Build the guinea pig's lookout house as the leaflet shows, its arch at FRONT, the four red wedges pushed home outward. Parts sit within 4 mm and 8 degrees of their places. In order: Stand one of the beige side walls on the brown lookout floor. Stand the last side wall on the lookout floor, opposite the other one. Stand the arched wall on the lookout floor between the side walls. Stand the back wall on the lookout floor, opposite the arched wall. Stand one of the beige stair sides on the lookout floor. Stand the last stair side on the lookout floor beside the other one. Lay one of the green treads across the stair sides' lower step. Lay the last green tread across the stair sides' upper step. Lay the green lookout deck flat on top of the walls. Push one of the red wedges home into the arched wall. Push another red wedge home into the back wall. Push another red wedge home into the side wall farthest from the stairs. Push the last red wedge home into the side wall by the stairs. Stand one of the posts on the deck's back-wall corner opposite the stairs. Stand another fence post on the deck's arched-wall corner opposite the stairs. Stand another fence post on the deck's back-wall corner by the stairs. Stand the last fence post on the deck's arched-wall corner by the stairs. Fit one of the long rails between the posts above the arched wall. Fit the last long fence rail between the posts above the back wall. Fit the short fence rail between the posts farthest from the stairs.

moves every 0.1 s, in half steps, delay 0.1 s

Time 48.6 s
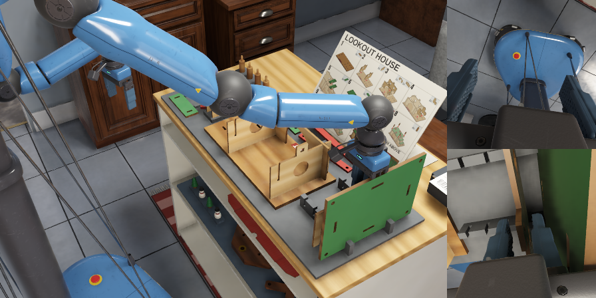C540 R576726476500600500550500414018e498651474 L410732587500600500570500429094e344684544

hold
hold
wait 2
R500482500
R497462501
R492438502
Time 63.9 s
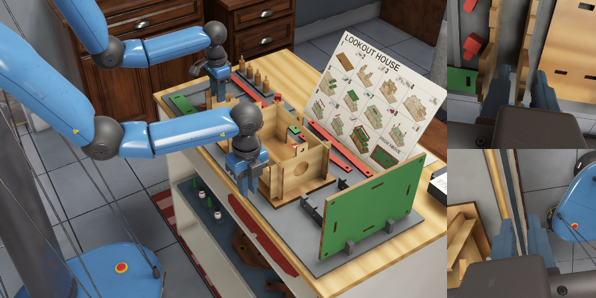C540 R507732482500600500415500448017e428673468 L486742601500600500550500413026e410681576

hold
hold
hold
hold
hold
L500484500
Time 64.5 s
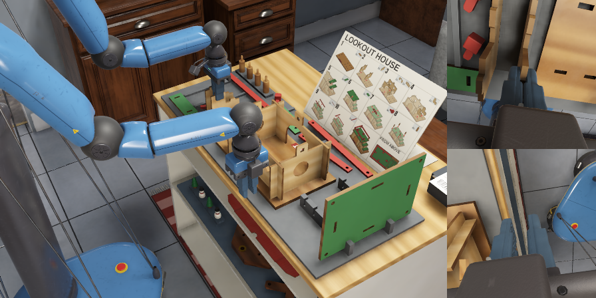C540 R507732482500600500415500448017e428673468 L486741601500600500550500413005e410681576

L500468500
L501454496500494500500
L502448489500486500500
L504466483499474497500
L506486477499466497500
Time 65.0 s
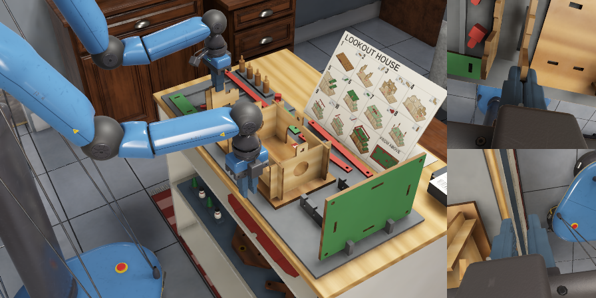C540 R507732482500600500415500448017e428673468 L486731600501600500557500418005e410681575

L507496476498464499500
L507498476499464497500
L507498476498464496500
L507498476498464496500
L507498476499464497500
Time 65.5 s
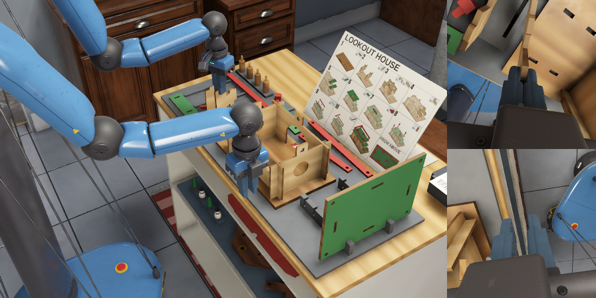C540 R507732482500600500415500448017e428673468 L488730593503600500582497442005e409681574

L507498476499464497500
L507498476498464496500
L507498476498464496500
L507498476499464497500
L506498477499464497500
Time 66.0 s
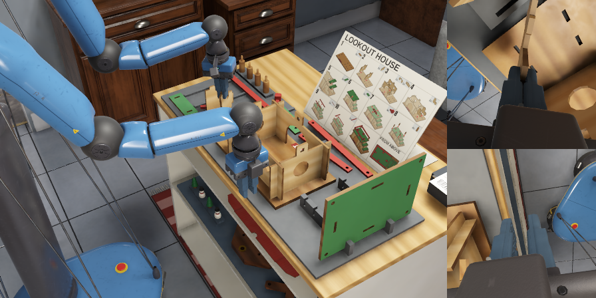C540 R507732482500600500415500448017e428673468 L490730586506600500597494474005e409681572

L506498477499464497500
L506498477499464497500
L507498476498464496500
L507498476498464496500
L507498476499464497500
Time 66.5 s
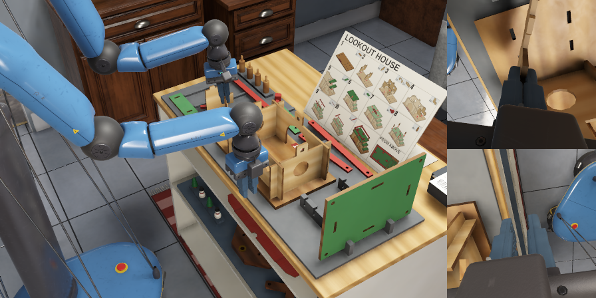C540 R507732482500600500415500448017e428673468 L492730579508600502599492510005e409682570

L508498478499464497500
L507498476498464499500
L506502477498464499500
L505520482499472497500
L505536486499480497500
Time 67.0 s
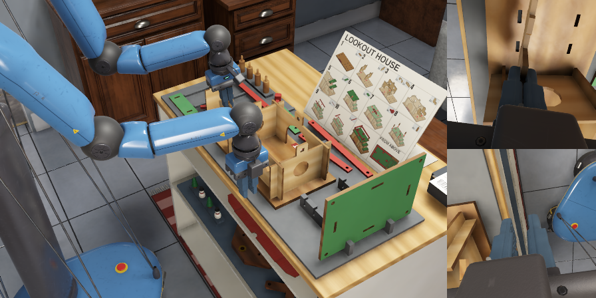C540 R507732482500600500415500448017e428673468 L494730573509600504590490543005e410681568

L500538493499488497500
L499530497
L498516499
hold
hold
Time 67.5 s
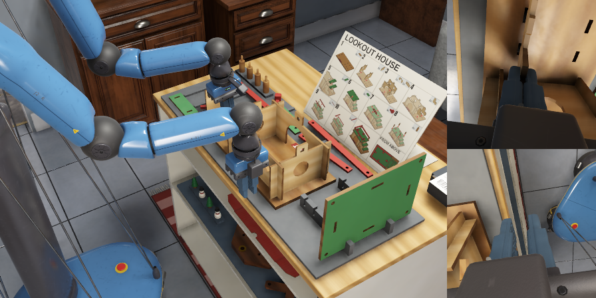C540 R507732482500600500415500448017e428673468 L494738571510599505586489549005e409682568

hold
L500506500
L497512501499498502500
L494510498
L491504496
L497506498495500507500
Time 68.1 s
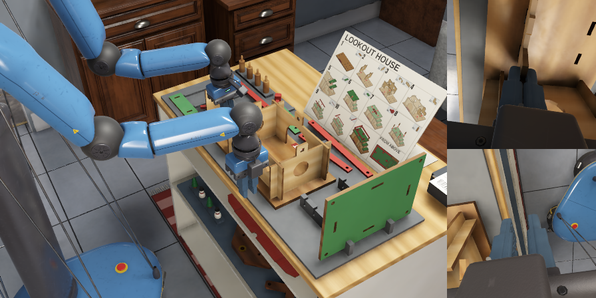C540 R507732482500600500415500448017e428673468 L494739571510599505586489550005e409682568

L507508505493500514500
L510512507491500516500
L508514506492500512500
hold
hold
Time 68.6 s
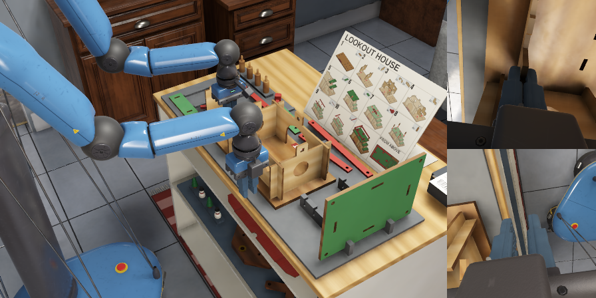C540 R507732482500600500415500448017e428673468 L496742572500600499587500550005e416679569

hold
hold
L500502500499500502511
hold
hold
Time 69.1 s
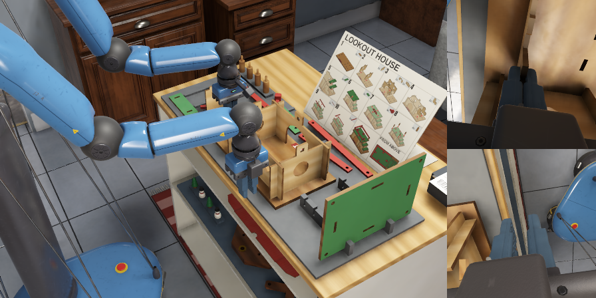C540 R506732482500600500415500448017e428673468 L496742572500600499587500550005e416679569

L498502499500500500500
hold
hold
hold
hold
L500486500
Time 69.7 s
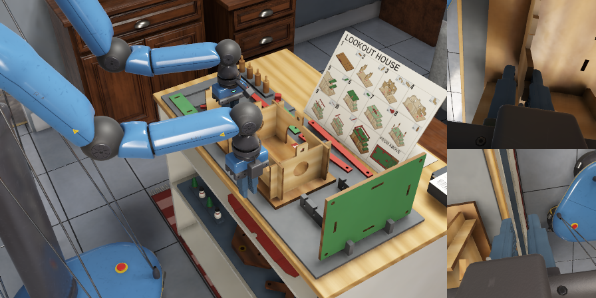C540 R507732482500600500415500448017e428673468 L496742572500600499587501550016e416679569

L500466500500500500503
L499442502
L498432503500504500506
L495450514500516500500
L491476523500528500510
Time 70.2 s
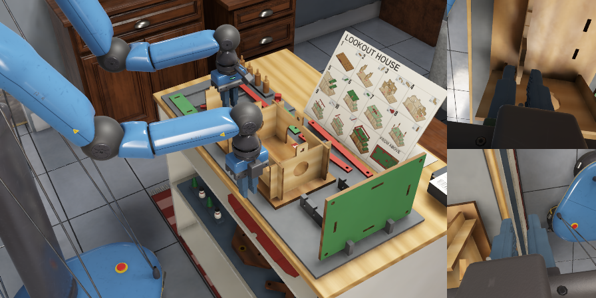C540 R507732482500600500415500448017e428673468 L495729573500600499588500547016e416679569

L488492528502534501500
L488500531502536501500
L488504531500536500500
L487504530500536500500
L488504528500534500500
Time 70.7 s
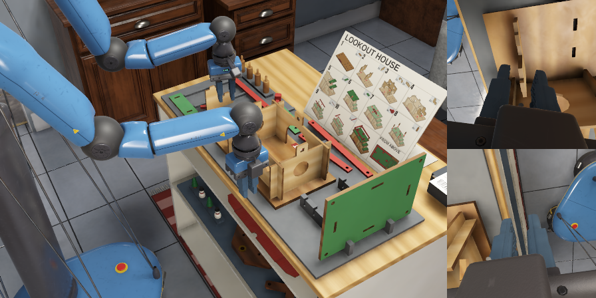C540 R507732482500600500415500448017e428673468 L492728581500600499599500516026e414680571

L488502528500534500500
L488502528500536500500
L487504530502536501500
L487504530502534501500
L488502528500534500500
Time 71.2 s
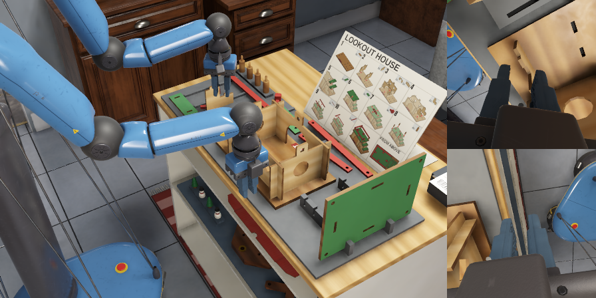C540 R507732482500600500415500448017e428673468 L489729588500600500599500485026e412681573

L488502528500534500500
L488504528500534500500
L490504529500536500500
L488504531500536500500
L487502530500534500500
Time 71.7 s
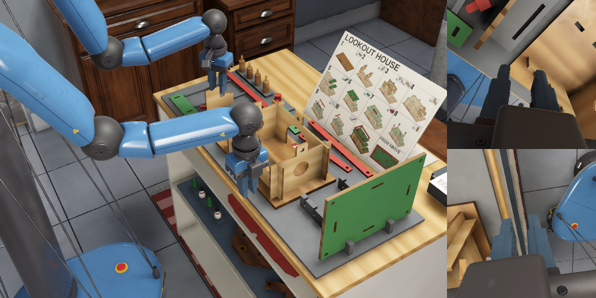C540 R507732482500600500415500448017e428673468 L486730597500600500586500449026e410681574

L488502528502534501500
L488502528502536501500
L488502528500536500500
L488504528501532498500
L490504525501530498500
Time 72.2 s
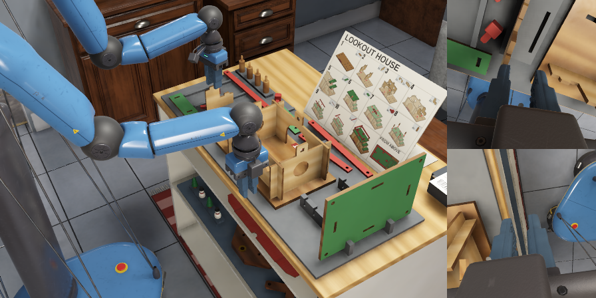C540 R507732482500600500415500448017e428673468 L482731605500600500564500423026e409681576

L491502520500524500500
L494500515500518500500
L496500509502510501500
hold
L500500500500500500500
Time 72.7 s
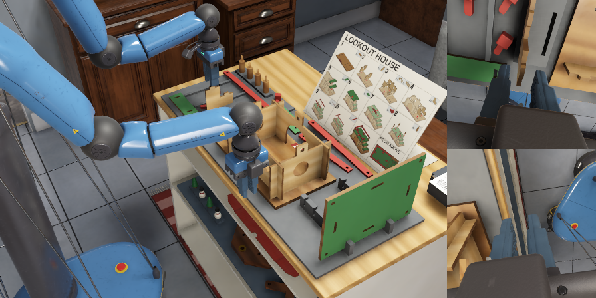C540 R507732482500600500415500448017e428673468 L480732610500600500550500413026e408681577

hold
L500500500
L501508498
L501520498
L500530500
L500536500
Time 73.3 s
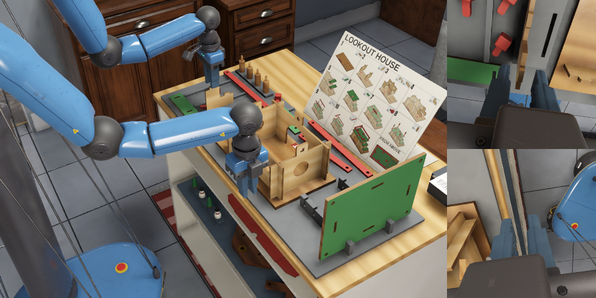C540 R507732482500600500415500448017e428673468 L481733610500600500550500413026e408681577

L498532499
L498522499
L500510500
L500502500
hold
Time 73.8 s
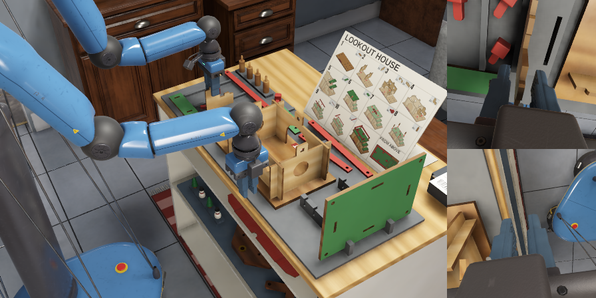C540 R507732482500600500415500448017e428673468 L481741610500600500550500413026e408681577

L500500500500500500474
hold
hold
hold
hold
hold
